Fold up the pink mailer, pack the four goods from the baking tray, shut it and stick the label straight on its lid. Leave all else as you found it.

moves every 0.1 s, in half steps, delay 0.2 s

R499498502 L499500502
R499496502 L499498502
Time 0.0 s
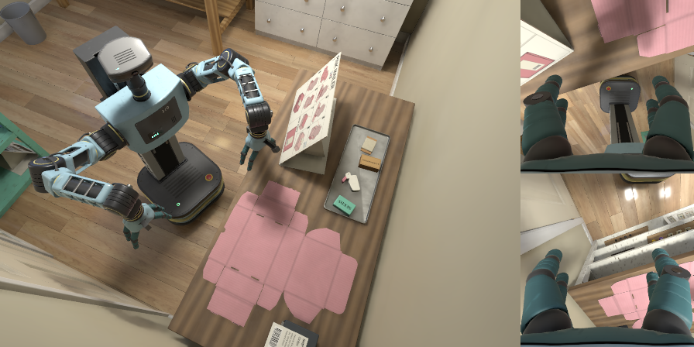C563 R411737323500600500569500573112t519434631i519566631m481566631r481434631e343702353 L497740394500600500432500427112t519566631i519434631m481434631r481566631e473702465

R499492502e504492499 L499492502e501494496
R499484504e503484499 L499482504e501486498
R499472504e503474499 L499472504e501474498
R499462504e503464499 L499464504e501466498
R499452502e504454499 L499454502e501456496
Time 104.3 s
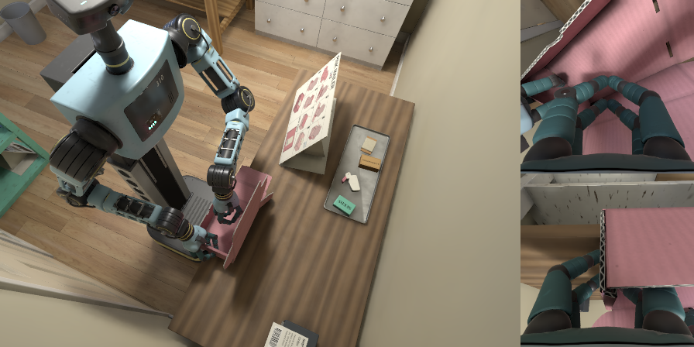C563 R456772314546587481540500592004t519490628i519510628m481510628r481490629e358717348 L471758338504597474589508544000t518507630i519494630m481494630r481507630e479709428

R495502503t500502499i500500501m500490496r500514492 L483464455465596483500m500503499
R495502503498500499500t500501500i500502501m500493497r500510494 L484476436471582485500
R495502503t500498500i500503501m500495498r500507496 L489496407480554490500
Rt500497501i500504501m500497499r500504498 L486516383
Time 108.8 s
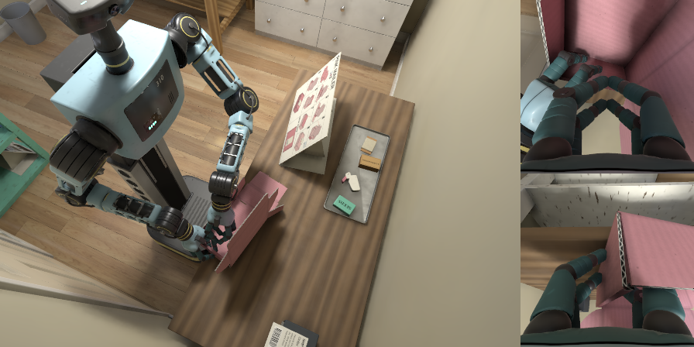C563 R455773314546587480540500592004t519493630i519514631m481507630r481486631e357716348 L466752320490588453597498476000t518507629i519495629m481493630r481505630e483703421

Rt500515492i500474486m500475484r500526486 Lt500488493i500518489m500519489r500482489
R497498503 Lt500480487i500530478m500530478r500470478
R494496505 Lt500483489i500526481m500527481r500473480
Rm500474484 Lt500490494i500517489m500518489r500482488
Lt500497498i500508495m500508495r500491495
Lt500503501i500498500m500499500r500501500
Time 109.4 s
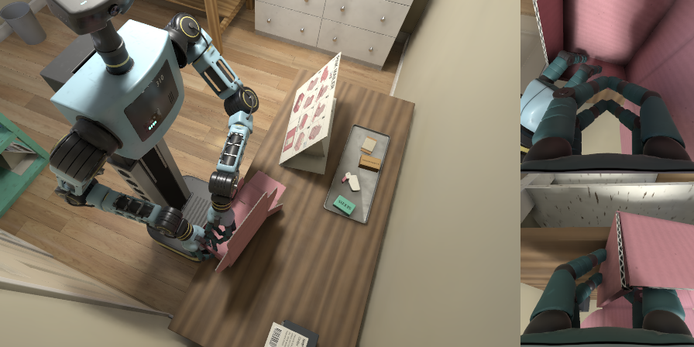C563 R455773314546587480540500592003t519494630i519513630m481507630r481487630e357716349 L466752320490588453597498476000t518506628i519496628m481495628r481504628e483703421

Lt500504502i500496502m500497501r500503501
hold
Lt500496499i500505498m500505498r500495498
Lt500485492i500521487m500521487r500479487
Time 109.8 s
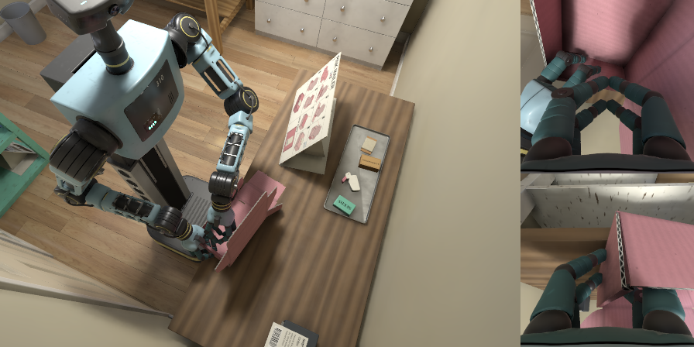C563 R454772314546587480540500592003t519494630i519513630m481507630r481487630e357716349 L466752320490588453597498476000t518509629i519494628m481492629r481507629e483703421

Lt500476486i500532476m500531476r500469476
Lt500479487i500530477r500471476
Lt500485491i500522484m500522484r500478483
Lt500492495i500514491m500514491r500486491
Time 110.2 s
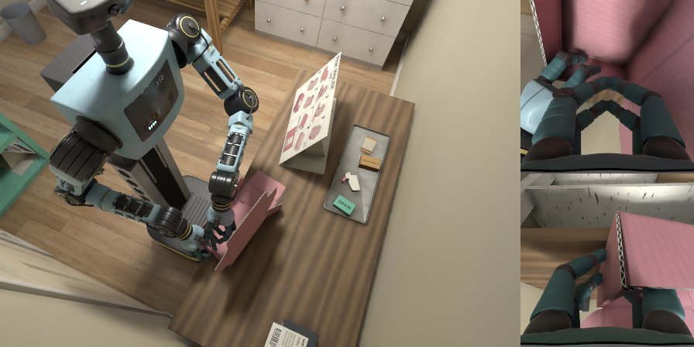C563 R454772314546587480540500592003t519494630i519513630m481507630r481487630e357716349 L466752320490588453597498476000t518506628i519497627m481495627r481505627e483703421

Lt500498499i500505497m500504497r500495497
Lt500504502i500496502m500495502r500504502
Li500496502m500496502
hold
Lt500496499i500505498m500506498r500494498
Lt500485493i500521488m500522488r500479488
Lt500477486i500532476m500533477r500468476
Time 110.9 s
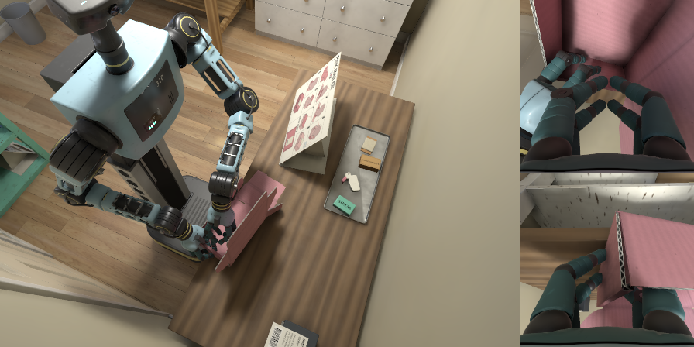C563 R454772314546587480540500592003t519494630i519513630m481507630r481487630e357716349 L466752320490588453597498476001t518510630i519493629m481491629r481508629e483703421

Lt500481488i500527480m500528480r500472480
Lt500488493i500518488m500519488r500480488
Lt500494497i500509494m500510494r500489494
Lt500501501i500500499m500501500r500498500
Rt499515492m500474483 Lt500504501i500496501m500497501r500503501
Lt500503501m500497501
hold
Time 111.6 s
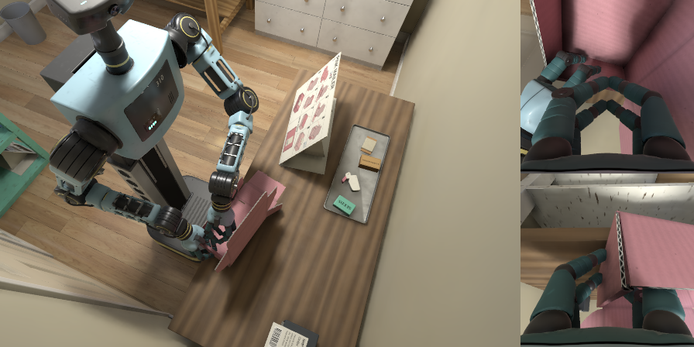C563 R454772314546587480540500592003t519494630i519513630m481507630r481487630e357716349 L466752320490588453597498476000t518508629i519495628m481493628r481506628e483703421

Lt500490496i500513494m500514493r500486493
Lt500480489i500526483m500528482r500473482
Lt500478486i500530477m500532476r500469476
Lt500484491i500523484m500524483r500476483
Lt500491495i500514491m500516490r500484490
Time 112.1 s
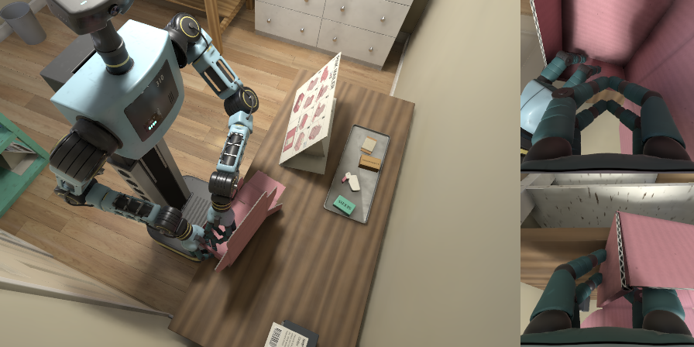C563 R454772314546587480540500592004t519494630i519513630m481507630r481487630e357716349 L466752320490588453597498476000t518507628i519497627m481495627r481505628e483703421

Lt500497499i500505497m500506497r500493496
Lt500504502i500496502m500497501r500503501
L499498510t500504502i500495502m500496502
L501494530m500497501r500503501
R499498502500498500500 L505490552t500493497i500509495m500509495r500491495
R499498504500492500500 L507488565t500482490i500524484m500524484r500476484
R498498506500488500500 L506488563t500477485i500532476m500531476r500469476
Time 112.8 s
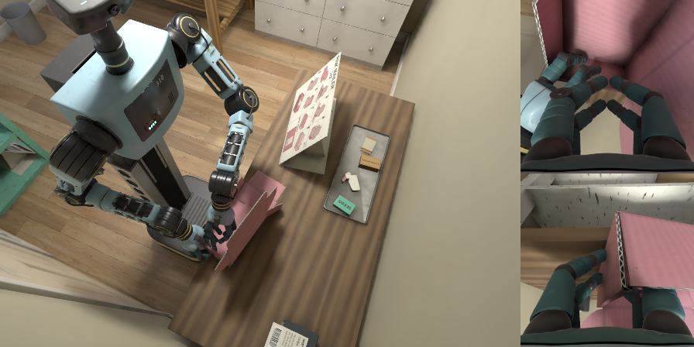C563 R454772314546587480540500592004t519494630i519513630m481507630r481487630e357716349 L466752321490588453597498476002t518511630i519493629m481491629r481507628e483703422

R498498506500486500500t500516491i500472484m500472481r500527485 L503492543t500483490i500524484m500524483r500476483
R498498506500484500500t500515492i500474486m500473482r500525487 Lt500490495i500515491m500515491r500485491
R499498504500484500500 Lt500496499i500506497m500506497r500494497
R499500504500484500500 Lt500503502i500497502m500497502r500503502
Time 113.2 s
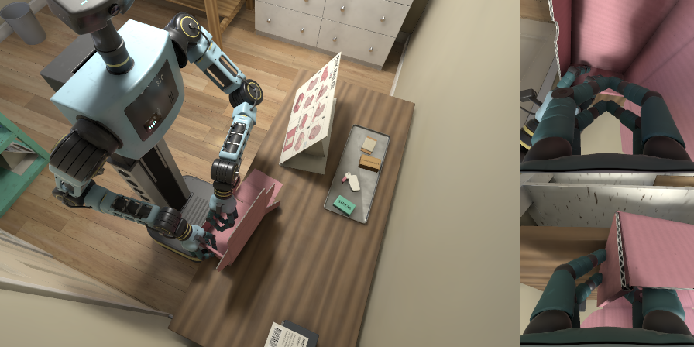C563 R454772314547587482535500593004t519494630i519513630m481507630r481487630e356716346 L467750330490588453597498476000t518506628i519497626m481494627r481504627e486704431

R498500506500484500500 Lt500504501i500495502m500496502r500504502
R500498506500484500500 Lt500503501i500496502
R500498508500484500500e494500477 Lt500498499i500502499m500503499r500497499
R500498506500486500500e495502482 Lt500487494i500518490m500519490r500481490
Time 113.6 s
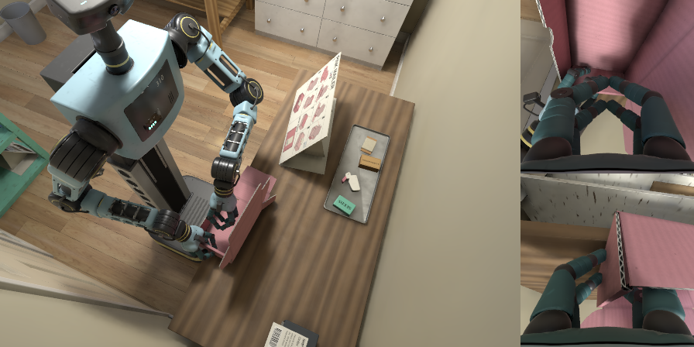C563 R454772315548587486527500596004t519494630i519513630m481507630r481487630e355715342 L467750331490588453597498476000t518510629i519494628m481492628r481507628e487704432

R499498504500490500500 Lt500478487i500530479m500531479r500469479
Lt500480487i500528479m500530478r500471478
Lt500486492i500520487m500522486r500479486
Lt500493497i500511494m500513493r500488493
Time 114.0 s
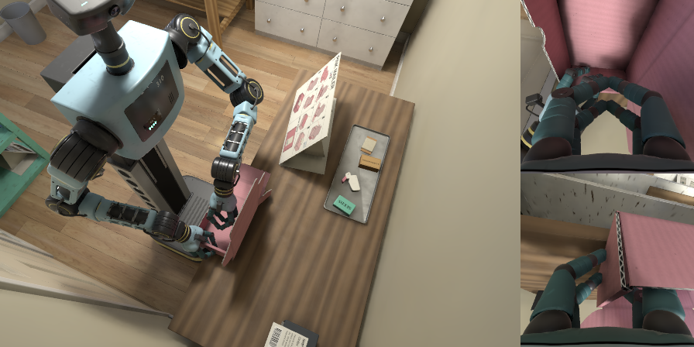C563 R455772316549587490520500598004t519494630i519513630m481507630r481487630e354715339 L467750331490588453597498476000t518507628i519497627m481494627r481504627e487705432

Lt500500501i500502500m500503499r500497499
Lt500504502i500496502m500497501r500503501
Lm500497501r500503501
Li500497501
Lt500491496i500511494m500512494r500488494
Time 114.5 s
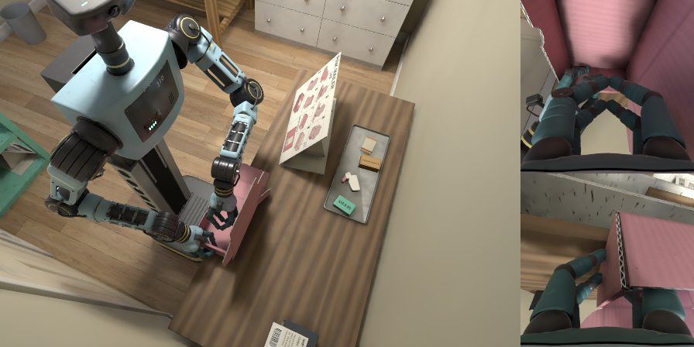C563 R455772316549587491519500598004t519494630i519513630m481507630r481487630e354715339 L467750331490588453597498476000t518510630i519495628m481492628r481506628e487705431

Lt500481490i500525484m500526484r500474484
Lt500477486i500530476m500532476r500469476
Lt500484490i500524483m500525482r500475482
Lt500490495i500515491m500517490r500484490
Lt500497498i500506497m500508496r500493496
Lt500503502i500496502m500498501r500502501
Lt500504502i500495502m500496502r500503502
Lm500497501r500503501
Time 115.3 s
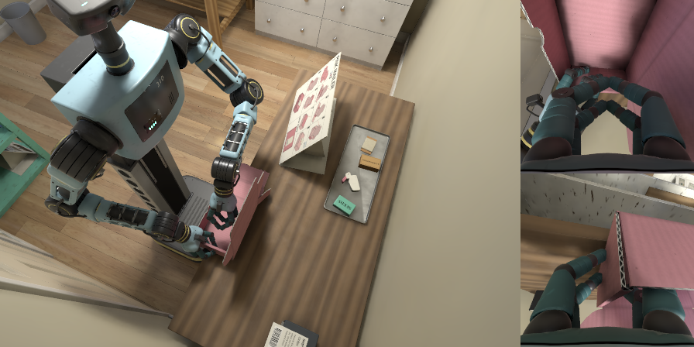C563 R455772316549587491519500598004t519494630i519513630m481507630r481487630e354715339 L467750331490588453597498476000t518508628i519496627m481494628r481505628e487705431

Lt500496499i500505498m500505498r500496498
Rt500510495i500482492m500481489r500517492 Lt500485492i500521488m500521487r500480487
Rt500502499i500496499m500495498r500504499 Lt500476485i500532477m500532476r500468476
Rt500499500i500502500m500502500r500498500 Lt500482489i500525482m500526482r500474481
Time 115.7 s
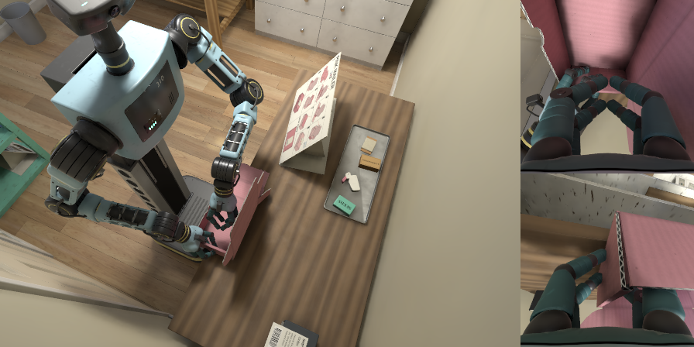C563 R455772316549587491519500598004t519494630i519513630m481507630r481487630e354715339 L467750331490588453597498476000t518509629i519495628m481493628r481506628e487705431

Rt500497500i500504500m500504500r500497500 Lt500489494i500516490m500517490r500483489
Rt500492500i500506500m500509500r500494500 Lt500495498i500507496m500508496r500492496
Rt500485500i500512500m500515500r500488500 Lt500502501i500498501m500499501r500501501
Rt500487501i500509500m500512500r500491500 Lt500503502i500495502m500496502r500503502
Rt500493501i500503500r500497500 Lt500503501r500503501
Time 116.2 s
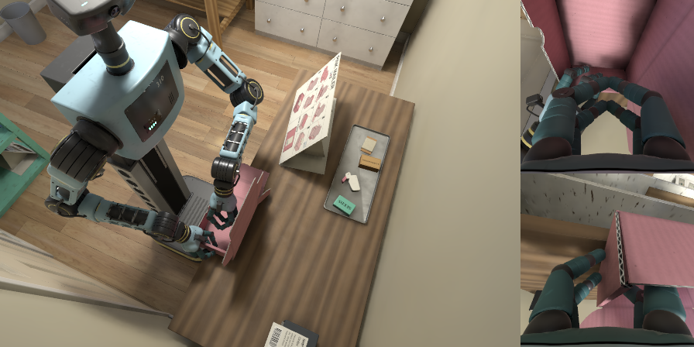C563 R455772316549587491519500598012t519489630i519517631m481512631r481483631e354715339 L467750331490588453597498476000t518507628i519497627m481494627r481505627e487705431

Lt500501500i500499500m500499500r500500499
Ri500498500 Lt500489494i500516491m500517491r500484491
R499498504500502500500t500494500i500505500m500506500r500495500 L498496518501490504500t500505501i500493502m500493502r500507502
R501494504500512500500i500505500 L501488565504466516500t500503500i500496500m500497500r500504500
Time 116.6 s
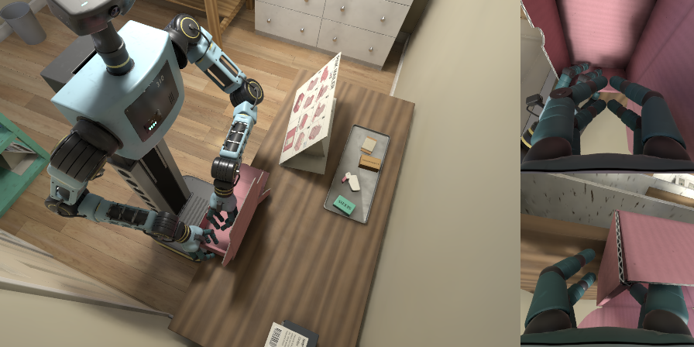C563 R455772316549587491519500598031t519477631i519524631m481523631r481476631e354715339 L467750331490588453597498476001t518510630i519493629m481491629r481508628e487705431

R501490504500524500500 L501482613506438529500t500505501i500493502m500493501r500507502
R503488505498532499500 L499482651507418540500t500497499i500503498m500504498r500497498
R502488507498532499500e514506544 L495488651507418540500t500488495i500517491m500517491r500483491
R503490505e500500485 L494494607506442529500t500479489i500529481m500530481r500471481
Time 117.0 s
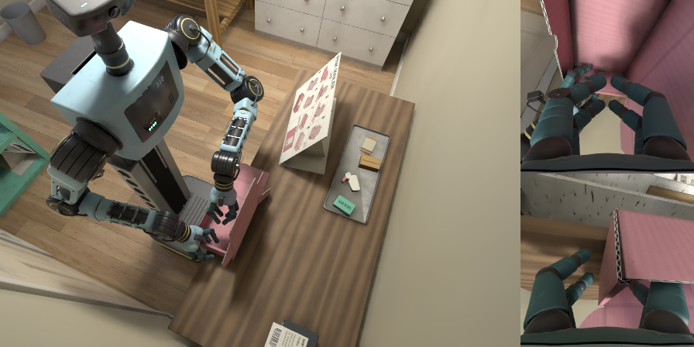C563 R455772316548587489524500597040t519472631i519528631m481528631r481472631e354715341 L468748338491588453599505491005t518512629i519491628m481489629r481510628e487707439

Re488492423 L495498557t500482489i500526482m500526482r500474482
R501498498e487484374 Lt500489494i500516490m500517490r500483490
Re492474355 Lt500496498i500507497m500508496r500492496
Re502466352 Lt500502501i500498501m500499501r500501501
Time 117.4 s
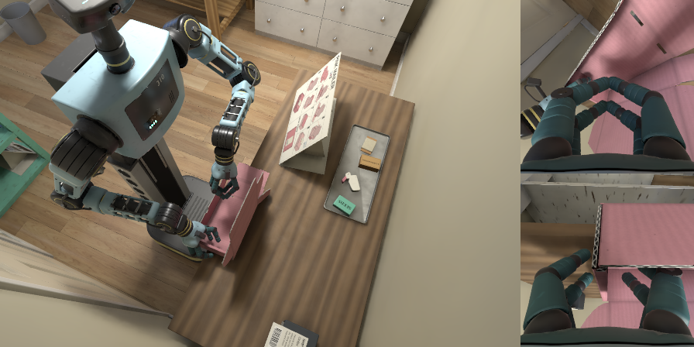C563 R455770317546587481537501593041t519471631i519529631m481529631r481471631e355716342 L467747358492588452594522526000t518507627i519497625m481495626r481505626e484709457

Re514458354 Lt500507503i500491504m500492503r500508503
R497500503e527452360 Lt500506502
R497500503e536446369 Lt500502501i500496502m500497501r500503501
Re545444380 Lt500490495i500513493m500514493r500486493
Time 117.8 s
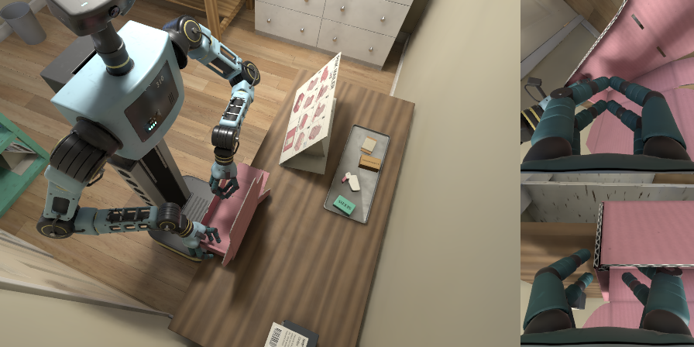C563 R455770316546586481537501593042t519471631i519529631m481529631r481471631e355711319 L467747357492588453593523528000t518510629i519494627m481492628r481507627e484710458

Re552444393 Lt500480489i500527482m500528483r500472483
R497500501502500501500e555444404 Lt500479487i500530478m500530479r500470479
R497498501t500499500i500501500m500501500r500499500e557446417 Lt500486493i500520487m500522486r500479486
R493476502t500493500i500507500m500507500r500493500e542444431 L494502534501482509500t500493497i500512494m500513493r500487493
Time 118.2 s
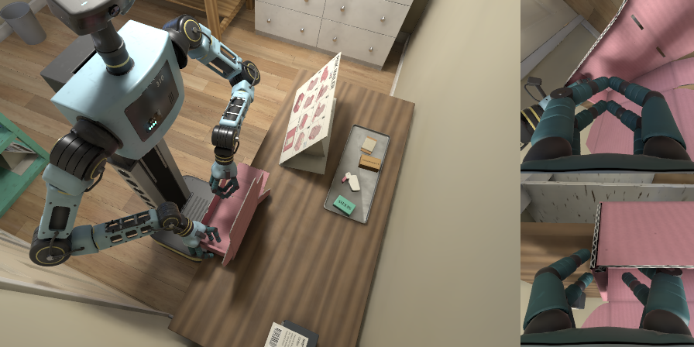C563 R455770316546586480537501593042t519471631i519529631m481529631r481471631e361703300 L467747358492588453593523528000t518507627i519496626m481494627r481505626e484709458

R486442504 L485508583504454522500t500499500i500503499m500504498r500496498
R481410507i500506500 L472516630506428533500t500505503i500493503m500495502r500506503
R499500504 L502498480499510496500t500507503i500492503m500493503r500508503
R499500502500500500500 L509492436t500505502
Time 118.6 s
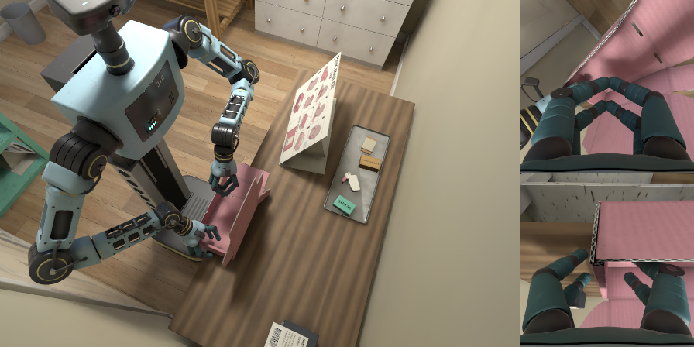C563 R455769317546586480538501593051t519466631i519533631m481533631r481467631e368696289 L467747362493588453590526535000t518508627i519496626m481494627r481505626e482710462

R499500502 Lt500502500m500497501r500503501
Lt500499500i500500501r500500501
Lm500501500r500499500
Lt500491497i500512495m500512495r500488495
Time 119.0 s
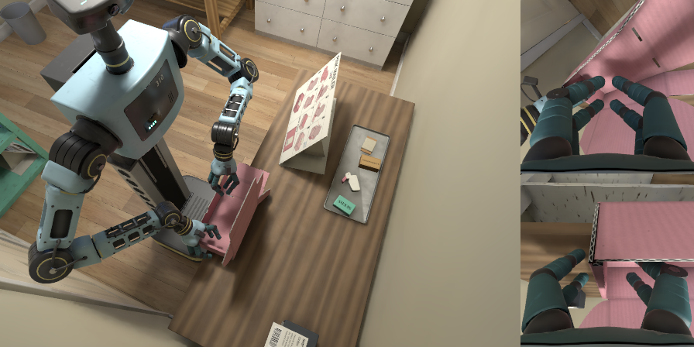C563 R455769317546587481538501593055t519464631i519536631m481535631r481465631e368697290 L467747360492588453591525533008t518514630i519489629m481488629r481512629e483710461

Lt500482491i500525485m500526486r500474485
Lt500478487i500531478m500531478r500469478
Lt500486492i500521486m500522486r500478486
Lt500493496i500512493m500513492r500487492
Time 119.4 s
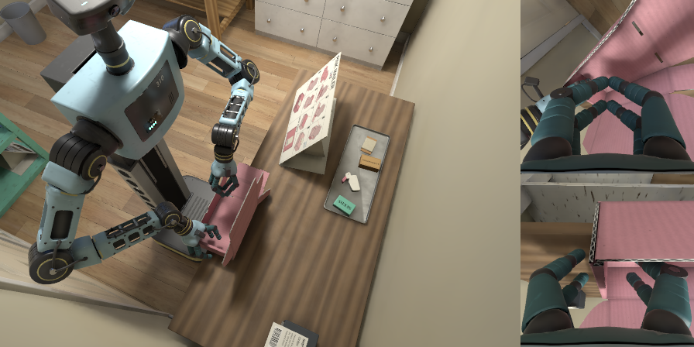C563 R455769317546587481538501593055t519464631i519536631m481536631r481465631e368697290 L467747359492588453592525531000t518507628i519496627m481494627r481505627e483709460

Lt500499500i500503499m500504498r500496498
Lt500505502i500494502m500494502r500505502
Lt500506502i500492503m500493502r500507502
hold
Lt500494498i500509496m500510496r500491496
Lt500483491i500524486m500524486r500476486
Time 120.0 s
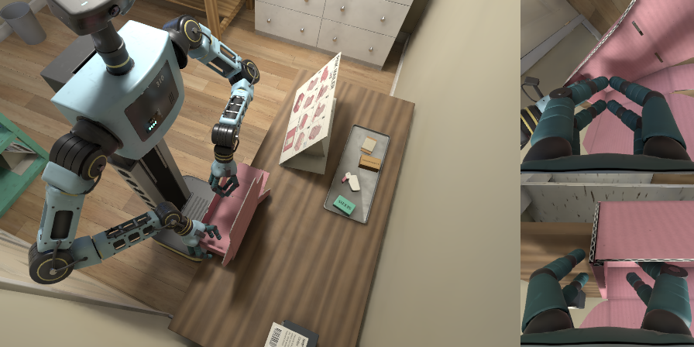C563 R455769317546587481538501593055t519464631i519536631m481536631r481465631e368697290 L467747359492588453592525531002t518511629i519493628m481491628r481508628e483709460

Lt500478487i500531478m500531479r500469479
Lt500485491i500521485m500523485r500477485
Lt500492496i500513492m500514492r500486492
Lt500498499i500504498m500505497r500495497
Lt500505502i500494502m500496502r500505502
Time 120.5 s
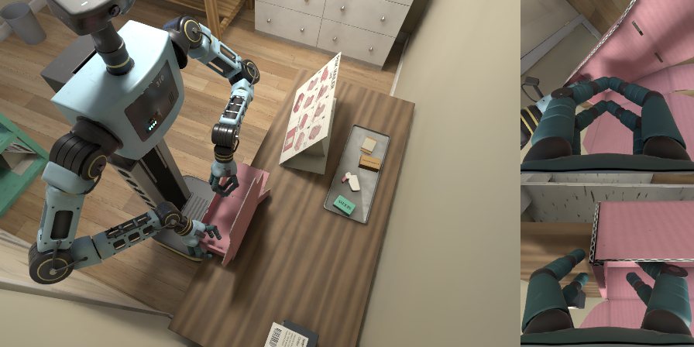C563 R455769317546587481538501593055t519464631i519536631m481536631r481465631e368697290 L467747359492588453592525531000t518507627i519497626m481494627r481505627e483709460

Lt500506503i500491504m500493503r500508503
Li500492503
Lt500493497i500510495m500511495r500489495
Lt500481489i500526483m500526483r500473483
Lt501478487i500531478m500531478r500469478
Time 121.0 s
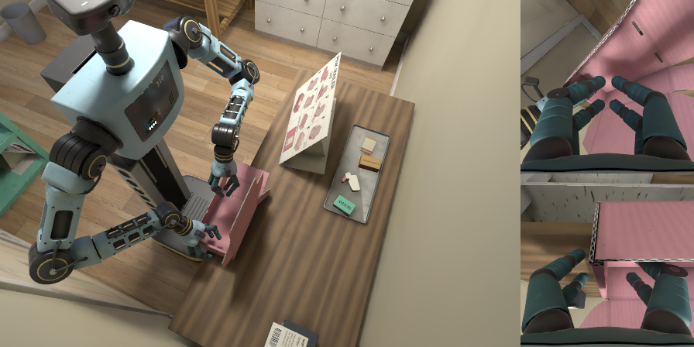C563 R455769317546587481538501593055t519464631i519536631m481536631r481465631e368697290 L467747359492588453592525531007t518513630i519490629m481489629r481511629e483709460

Lt500486492i500520486m500522485r500478485
Lt500493496i500512493m500513492r500486492
Lt500499500i500503499m500504498r500495498
Re491508510 Lt500505503i500494503m500495502r500505502
Re473522532 Lt500507503i500491504m500492503r500508503
Re456540560 Li500492503
Re445550583 Lt500493496i500508495m500509495r500491495
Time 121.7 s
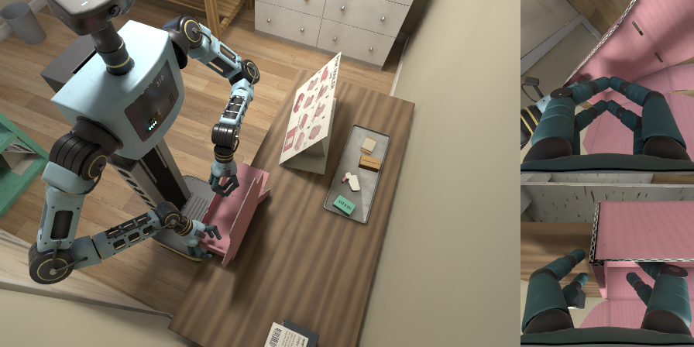C563 R455769317546587481538501593055t519464631i519536631m481536631r481465631e368697290 L467747359492588453592525531000t518509628i519496626m481493627r481506627e483709460

Re443556604 Lt500481490i500525484m500526484r500475484
Re446556619 Lt500477487i500531478m500531478r500469478
Re454554634 Lt500486492i500521486m500522485r500477485
Re463550646 Lt500492496i500512493m500514492r500486492
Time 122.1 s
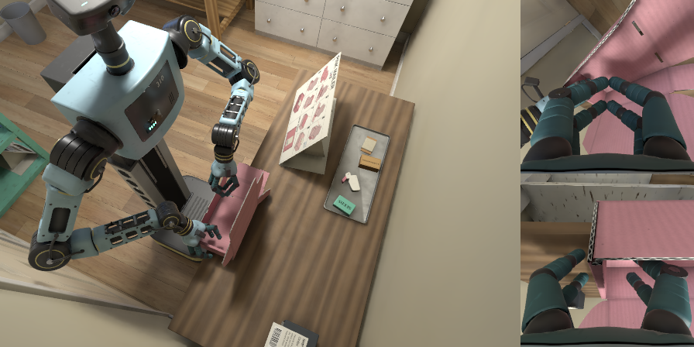C563 R455769317546587482537500593055t519464631i519536631m481536631r481465631e360704301 L467747359492588453592525531000t518507627i519496625m481494626r481505626e483710460

R496500499e477544654 Lt500498500i500504499m500505498r500495498
Re490538660 Lt500505502i500494503m500496502r500504502
Re507528661 Lt500507503i500490504m500492503r500508503
R497500501498502499500e511518627 Li500492503
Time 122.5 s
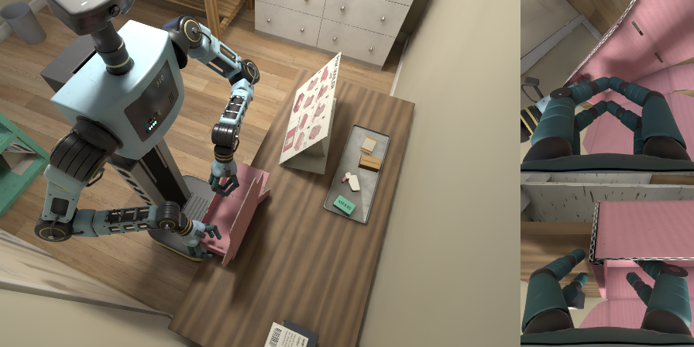C563 R455769317546587482537500593055t519464631i519536631m481536631r481465631e354712322 L467747359492588453592525531000t518508627i519497625m481494626r481505626e483709460

Re509508578 Lt500496499i500504498m500505498r500495498
Lt500484492i500522488m500522488r500478488
Lt500477487i500532478m500532479r500468478
Lt500483490i500524483m500525483r500475482
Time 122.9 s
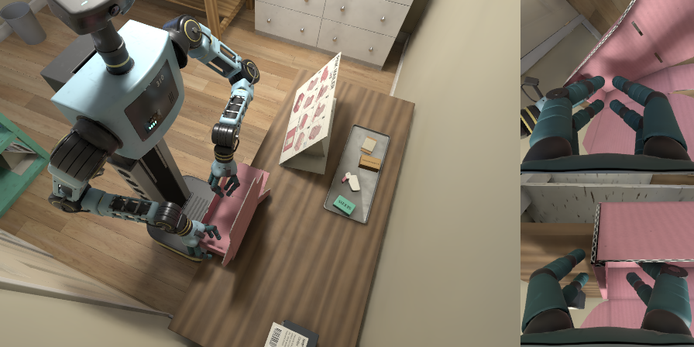C563 R455769317546587481537500593055t519464631i519536631m481536631r481465631e355716343 L467747359492588453592525531007t518513630i519490628m481489628r481511628e483709460

Lt500490495i500515491m500516490r500483490
Lt500496498i500506496m500508495r500492495
Lt500503501i500497501m500498500r500501500
R498500499 L497500501t500507503i500490504m500491503r500508503
Re502492501 L497502501r500508503e497494501
